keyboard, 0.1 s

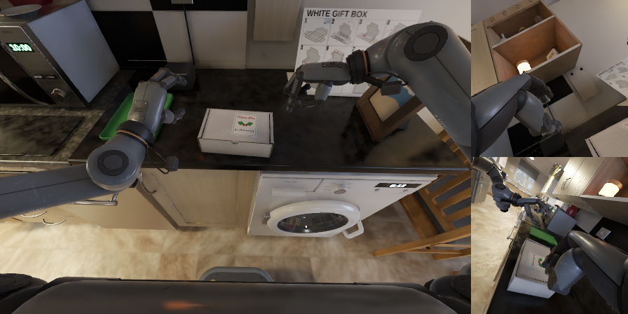R 142 274 374, -38 92 1, -87 -37 34, 0, tips 24 44 81, 24 47 124, 6 43 75, -13 40 67. L -140 252 381, 27 46 84, -5 88 -47, 52, tips 16 -13 124, 27 -81 125, 6 -81 125, -13 -40 66. Base. Head 1 52. Camera 439, 0 79 61, 100 0 0

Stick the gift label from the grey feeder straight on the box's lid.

R> d6 r4 s1
